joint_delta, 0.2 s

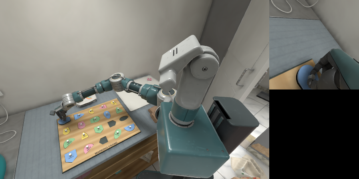R joints 82 38 -97 64 58 -51 63, 739 -248 41, 4 7 -100, 94 -35 1, 1, tips 15 36 124, 16 59 125, 7 44 64, -10 41 57, -22 41 52. Torso joints 651. Base. Camera 190 276 735, 6 -80 -60, -100 -9 2

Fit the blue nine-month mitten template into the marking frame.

R495501501499497507505499t500507498i501493498m500500500r500500500l501499501 B500500500
